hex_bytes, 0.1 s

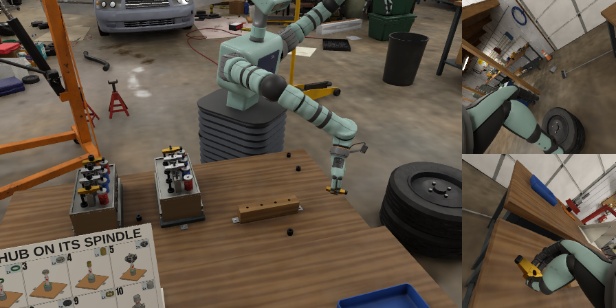R 361 763 980, 0 100 0, -39 0 -92, 17, tips 12 23 104, 20 52 105, 5 53 104. L 626 298 1628, 0 100 0, -81 0 58, 81, tips 13 10 103, 18 -89 104, 3 -90 105. Base. Camera 834, 0 53 85, 100 1 0

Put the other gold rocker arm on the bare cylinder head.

7FD7FD7D17FD8077FBF92800800800800800800800800800800800800800800800000800800800800800800800800800800800800
